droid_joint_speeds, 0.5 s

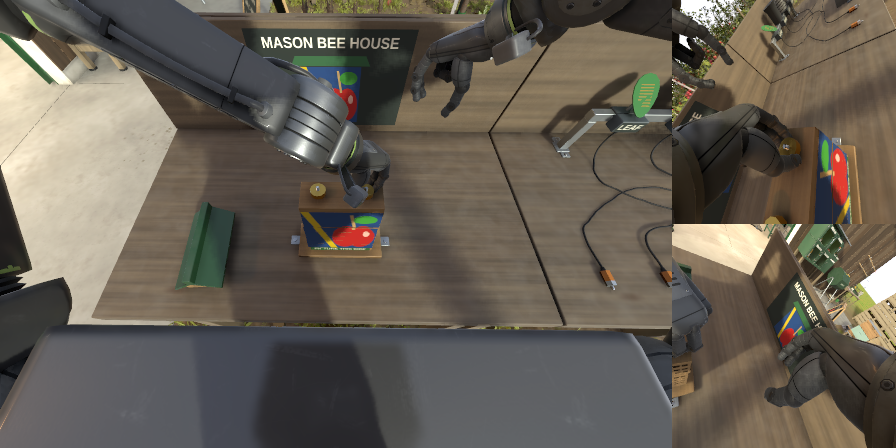R joints 130 56 -116 117 100 -53 21, 482 -151 311, 0 0 -100, 77 64 0, 40, tips 13 13 104, 20 66 105, 5 66 105, -8 34 56, -18 33 50. L joints 128 19 -120 129 68 -37 73, 376 -47 214, -1 2 -100, -62 78 2, 18, tips 16 -23 104, 19 -56 105, 4 -53 105, -8 -34 49, -18 -33 44. Torso joints 714. Base. Camera 120 1 565, 47 1 -88, 1 -100 0

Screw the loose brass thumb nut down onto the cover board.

[0.00, 0.00, 0.00, 0.00, 0.00, 0.00, 0.00, 0.50, 0.000, 0.000, 0.000, 0.000, 0.000, 0.000, 0.000, 0.000, 0.000, 0.000, 0.000, 0.000, 0.000, 0.000, 0.000, -0.30, 0.17, 0.20, -0.24, 1.15, -0.03, -1.97, 0.96, -0.003, -0.013, -0.008, -0.002, 0.009, -0.005, -0.001, 0.007, -0.004, 0.000, -0.002, -0.002, 0.000, 0.000, 0.000, 0.000, 0.000, 0.000, 0.000]
